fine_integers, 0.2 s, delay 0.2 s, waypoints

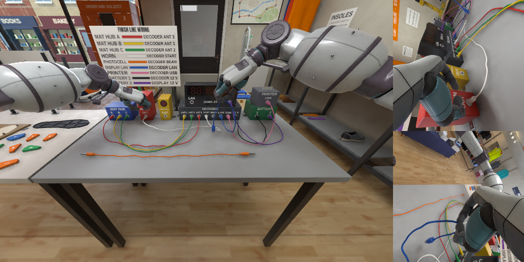R 783 -104 210, 31 28 -91, -51 86 9, 0, tips 25 49 134, 28 67 135, 9 56 79. L 963 313 93, 52 1 -85, -12 99 -7, 6, tips 24 -39 133, 26 -77 135, 8 -54 93. Base. Head 0 33. Camera 267 0 398, 84 0 -55, 0 -100 0
78289,-10406,20973,-6999,26517,2728,0,2451,4943,13380,2767,6684,13539,884,5577,7881,96253,31299,9250,-1860,25876,-451,635,2395,-3905,13299,2628,-7743,13499,808,-5418,9261,0,0,0,0,5774

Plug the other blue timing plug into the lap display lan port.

78249,-10298,21112,-6998,26517,2729,0,2493,5472,13076,2874,6179,13333,887,5531,7839,96251,31296,9252,-1904,26018,-441,620,2403,-3913,13299,2618,-7718,13485,801,-5419,9273,-30,-1,3,-7,5774
